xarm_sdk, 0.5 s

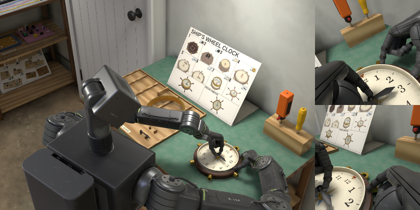R 576 -187 834, -12 66 -74, 98 20 2, 39, tips 15 4 104, 13 76 106, 5 37 63, -8 34 56, -18 33 50. L 557 -102 846, -10 -31 -95, -96 27 2, 1, tips 13 -30 104, 13 -50 105, 6 -37 56, -8 -34 51, -18 -33 46. Base. Camera -530 -652 2054, 61 48 -63, 61 -79 -1
right.set_servo_cartesian([575.7, -187.4, 834.3, 178.7, -42.2, 102.4])
right.set_gripper_position(415)
right.move_thumb(14.6, 4.2, 104.1)
right.move_index(12.6, 75.7, 106.1)
right.move_middle(5.3, 36.6, 62.7)
right.move_ring(-8.0, 33.8, 55.9)
right.move_little(-18.2, 32.9, 49.8)
left.set_servo_cartesian([556.9, -102.2, 846.1, 179.1, -18.9, -105.4])
left.set_gripper_position(7)
left.move_thumb(12.8, -30.1, 104.0)
left.move_index(13.2, -49.9, 104.5)
left.move_middle(5.7, -36.8, 56.5)
left.move_ring(-7.9, -34.2, 50.8)
left.move_little(-17.7, -33.2, 45.7)
base.move(0.0, 0.0, 0.0)

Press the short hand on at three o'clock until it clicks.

right.set_servo_cartesian([575.2, -187.1, 827.2, 179.8, -42.0, 101.8])
right.set_gripper_position(432)
right.move_thumb(12.6, 4.1, 104.2)
right.move_index(12.8, 77.8, 105.5)
right.move_middle(5.3, 36.6, 61.7)
right.move_ring(-8.0, 33.8, 54.9)
right.move_little(-17.2, 32.9, 49.3)
left.set_servo_cartesian([558.0, -102.0, 844.6, 179.1, -20.2, -105.7])
left.set_gripper_position(0)
left.move_thumb(13.1, -33.4, 103.0)
left.move_index(13.4, -46.8, 103.6)
left.move_middle(5.6, -36.7, 56.1)
left.move_ring(-8.0, -34.3, 50.7)
left.move_little(-17.6, -33.2, 46.3)
